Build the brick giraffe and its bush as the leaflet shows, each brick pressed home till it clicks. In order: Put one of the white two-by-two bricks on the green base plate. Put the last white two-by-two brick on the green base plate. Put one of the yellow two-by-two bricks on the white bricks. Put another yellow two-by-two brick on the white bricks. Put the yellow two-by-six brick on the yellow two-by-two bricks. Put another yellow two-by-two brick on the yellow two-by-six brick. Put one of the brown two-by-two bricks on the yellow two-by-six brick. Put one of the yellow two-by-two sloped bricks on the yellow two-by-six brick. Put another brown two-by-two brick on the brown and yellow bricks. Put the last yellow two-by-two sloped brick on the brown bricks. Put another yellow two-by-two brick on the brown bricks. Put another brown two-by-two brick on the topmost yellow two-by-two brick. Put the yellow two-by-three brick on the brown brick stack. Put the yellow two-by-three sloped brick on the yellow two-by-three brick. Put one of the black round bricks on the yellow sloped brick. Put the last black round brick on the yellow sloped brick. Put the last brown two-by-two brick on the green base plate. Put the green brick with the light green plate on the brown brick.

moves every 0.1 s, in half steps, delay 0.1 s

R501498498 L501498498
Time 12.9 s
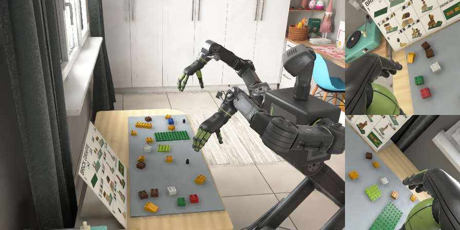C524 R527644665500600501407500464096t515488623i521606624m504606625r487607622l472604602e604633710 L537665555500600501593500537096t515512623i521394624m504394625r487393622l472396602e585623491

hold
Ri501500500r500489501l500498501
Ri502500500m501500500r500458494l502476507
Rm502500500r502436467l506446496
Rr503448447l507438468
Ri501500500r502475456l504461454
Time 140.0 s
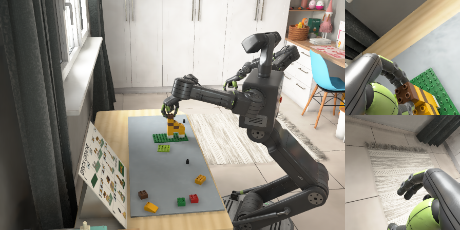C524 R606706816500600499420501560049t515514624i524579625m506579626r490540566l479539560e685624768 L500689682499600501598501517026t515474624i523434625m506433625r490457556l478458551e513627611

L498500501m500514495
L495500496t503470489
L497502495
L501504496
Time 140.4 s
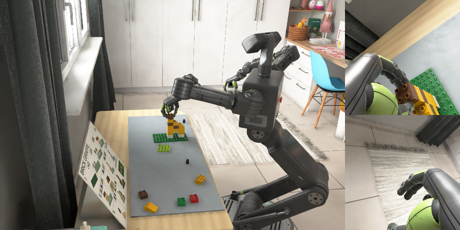C524 R607706816500600499420501560049t515514624i524579625m506579626r490540566l479539560e685624768 L499690682499600501598501517026t514474624i523434625m507433625r490457556l478458551e513627611

L501514496t502471490
L501522498
L502520499
hold
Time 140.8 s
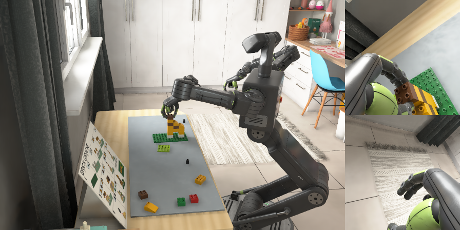C524 R607706816500600499420501560049t515514624i524579625m506579626r490540566l479539560e685624768 L499691682498600502598501518026t514474624i523434625m507433625r490457556l478458551e513628611

L501516496
hold
Lt502478493i499511497m499511496
L501508498t501492498i500504499m500504499
L500502500t500501500i500499500m500499500
L500500500t500503500i500497500m500497500
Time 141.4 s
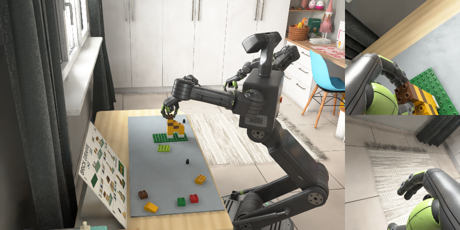C524 R607706816500600499420501560049t515514624i524579625m506579626r490540566l479539560e685624768 L499690682499600501598501518027t514475624i523433625m507433625r490457556l478458551e513628611

L501496498t500501500i500499500m500499500
L501482498t500502500i500498500m500498500
L500468494t500509500i500491500m500491500r500501502l500501501
L501462475500510500500i500490500r500502504l501503503
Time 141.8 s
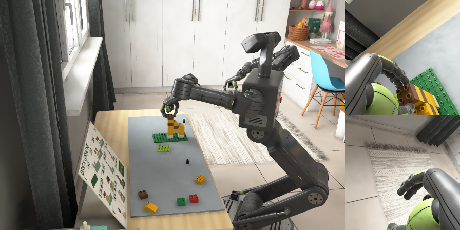C524 R606706816500600499420501560049t515514624i524579625m506579626r490540566l479539560e685624768 L499687682499600501598500517035t514479624i523429625m507428625r490457556l478459551e513627611

L504466451500520500500i500493500r500501503l500502505e510478436
L505476428501528498500t501502501i500497500m499497500r500501506l500501503
L506488416501536498500l500500502
L506498408501538498500r500501505l501500502
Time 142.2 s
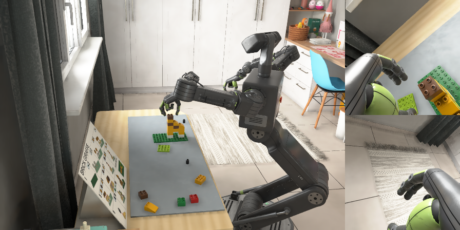C524 R606706816500600499420501560049t515514624i524579625m506579626r490540566l479539560e685624768 L500682668500600501600500497049t515485624i523422625m506421625r490459563l478461555e516625591

L504506401498536499500r500500502
L503510397498536499500r500500502
L506512395501536498500l500500502
L506514393501532498500
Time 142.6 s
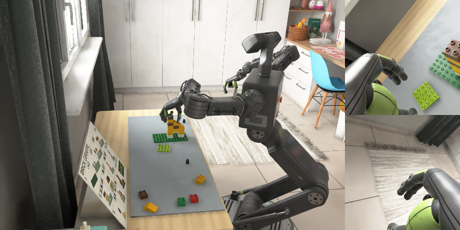C524 R606706816500600498420501560049t515514624i524579625m506579626r490540566l479539560e685624768 L501684646500600501595500470049t515485625i523421625m506421625r490460565l479461557e530634561

L509518392498530499500l500500502
L513520393498530499500
L516520396500528500500
L520520397500518500500
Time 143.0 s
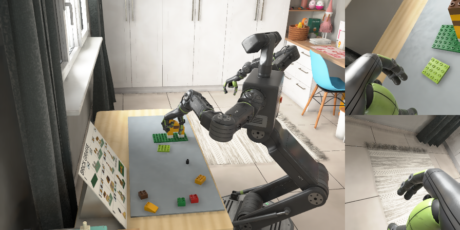C524 R607706816500600499420501560049t515514624i524579625m506579626r490540566l479539560e685624768 L504688623500600500587500450049t515485625i523421625m506421625r490460566l479461559e555646540

L524524397500510500500e625558460
L530526400e623556474
L537528404501502498500e623552486
L544532409e624542495
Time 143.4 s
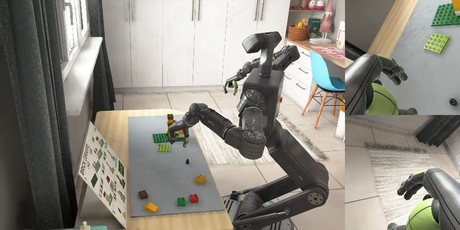C524 R607706816500600499420501560049t515514624i524579625m506579626r490540566l479539560e685624768 L511694601500600501584501446049t515485625i523421625m506421625r490460566l479461559e583658534

L550534415e623536507
L559540421e626534518
L562544431e621524528
L563554443
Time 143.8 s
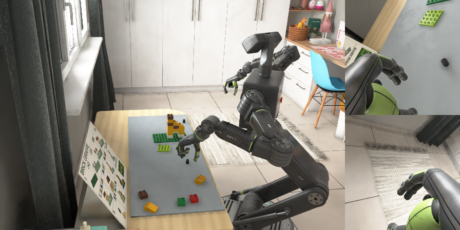C524 R607705816500600499420501560049t515514624i524579625m506579626r490540566l479539560e685624768 L524703584500600500584501446049t515485625i523421625m506421625r490460566l479461559e610665537

L561562457e595484530
L545558476e563466519
L528546491e531464507
L511526499e512478501
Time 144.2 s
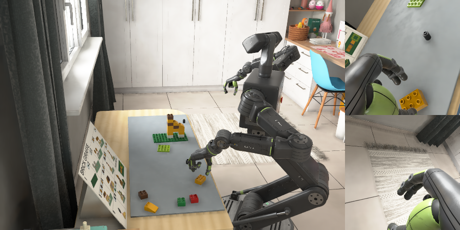C524 R607706816500600499420501560049t515514624i524579625m506579626r490540566l479539560e685624769 L535715578500600500584500446049t515485625i523421625m506421625r490460566l479461559e624660541

hold
hold
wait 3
L497500503
hold
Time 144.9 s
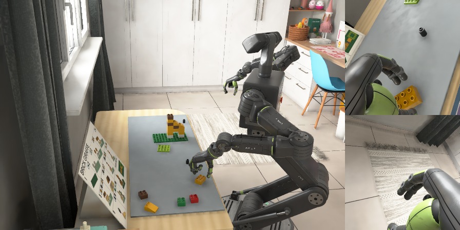C524 R607706816500600499420501560049t515514624i524579625m506579626r490540566l479539560e685624769 L535716578500600500584500446049t515485625i523421625m506421625r490460566l479461559e624659541

hold
hold
L497518495e497488497
L497534491t500494500i500505500m500506500e492476491
L498528493t500488500i500512500m500512500e492472491
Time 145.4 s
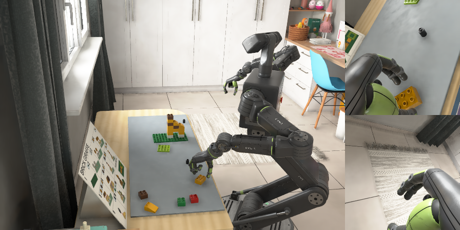C524 R607706816500600499420501560049t515514624i524579625m506579626r490540566l479539560e685624769 L535718578500600500584500446049t515485625i523421625m506421625r490460566l479461559e623657540

L499512498t500488500m500512500e495478494
L498500499t500496500i500504501m500504500e495480496
L498496499t501491497i500503499m500504498r500500499l500500499e495480496
L498486499t502477493i499510497m500510496r500500497l500500498e495470496
